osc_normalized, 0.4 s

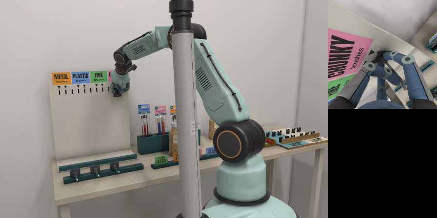R 697 148 1231, 72 -6 -69, -69 4 -72, 21, tips 0 28 99, 13 3 144, -13 3 143. Base. Camera -608 554 1410, 87 -44 -20, -46 -89 -1

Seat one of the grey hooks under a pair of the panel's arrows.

[-0.015, 0.002, -0.023, 0.000, 0.000, 0.000, 0.91, 0.000, 0.000, 0.000, 0.000, 0.000, 0.000, 0.000, 0.000, 0.000, 0.000, 0.000, 0.000]
